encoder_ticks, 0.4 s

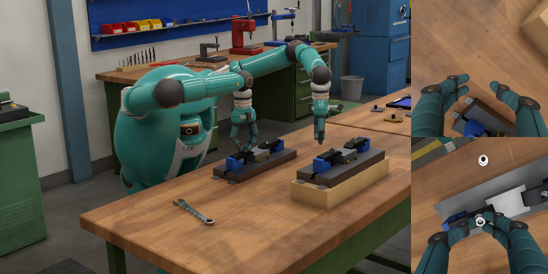R joints 124 51 -79 111 104 -87 17, 426 -38 92, 0 -1 -100, 34 94 -1, 10, tips 0 -14 145, 12 13 146, -12 11 146. L joints 130 69 -102 90 -69 79 -10, 560 234 80, 0 0 -100, 59 -81 0, 36, tips 0 27 146, 12 -26 147, -12 -26 147. Torso joints 387. Base. Camera 1601 -1388 665, -68 67 -28, 71 70 -5
3462,2626,1155,3311,3234,1054,2243,10,0,-14,145,12,13,146,-12,11,146,3528,2836,889,3077,1257,2950,1935,36,0,27,146,12,-26,147,-12,-26,147,387,0,0,2048

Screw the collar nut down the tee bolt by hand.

3520,2632,1100,3313,3266,1089,2822,0,0,-7,142,12,7,144,-12,7,144,3537,2840,891,3079,1258,2957,1936,36,0,28,145,12,-27,146,-12,-26,147,383,0,0,2048
